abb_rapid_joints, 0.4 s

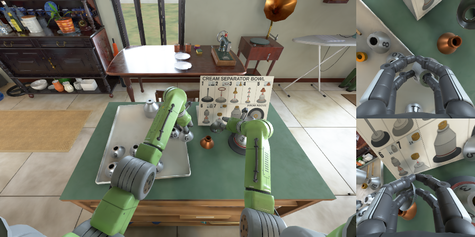R joints 15 -27 82 54 43 -78 114, 637 -258 112, 73 15 -67, -15 -92 -37, 0, tips 18 -6 146, 18 7 146, -18 6 147, -18 -8 146. L joints -21 15 69 24 42 -113 109, 618 -35 104, 21 -18 -96, -65 -76 0, 0, tips 18 6 146, 18 -7 146, -18 -9 145, -18 9 145. Torso joints 726. Base. Camera 115 -2 694, 70 0 -72, 0 -100 0
T_ROB_R: MoveAbsJ [14.7,-26.5,82.2,53.6,43.1,-77.8,114.2], vmax, fine, tool0;
T_ROB_R: g_MoveTo 0.0;
T_ROB_R: Set_thumb [18.4,-6.1,145.9];
T_ROB_R: Set_index [18.4,6.6,146.4];
T_ROB_R: Set_middle [-18.4,6.0,146.6];
T_ROB_R: Set_ring [-18.4,-8.1,146.4];
T_ROB_L: MoveAbsJ [-21.1,15.1,68.6,24.3,42.3,-113.0,108.7], vmax, fine, tool0;
T_ROB_L: g_MoveTo 0.0;
T_ROB_L: Set_thumb [18.4,6.3,145.8];
T_ROB_L: Set_index [18.4,-6.9,145.9];
T_ROB_L: Set_middle [-18.4,-8.7,145.1];
T_ROB_L: Set_ring [-18.4,8.8,145.2];
Set_torso [725.6];
Set_base [0.0,0.0,0.0];

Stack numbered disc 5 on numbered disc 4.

T_ROB_R: MoveAbsJ [9.7,-23.7,86.3,52.9,31.5,-86.9,114.4], vmax, fine, tool0;
T_ROB_R: Set_thumb [18.4,-4.0,144.9];
T_ROB_R: Set_index [18.4,2.6,144.6];
T_ROB_R: Set_middle [-18.4,0.7,144.6];
T_ROB_R: Set_ring [-18.4,-2.9,144.4];
T_ROB_L: Set_thumb [18.4,5.2,144.8];
T_ROB_L: Set_index [18.4,-3.3,144.1];
T_ROB_L: Set_middle [-18.4,-7.4,144.6];
T_ROB_L: Set_ring [-18.4,7.3,144.8];
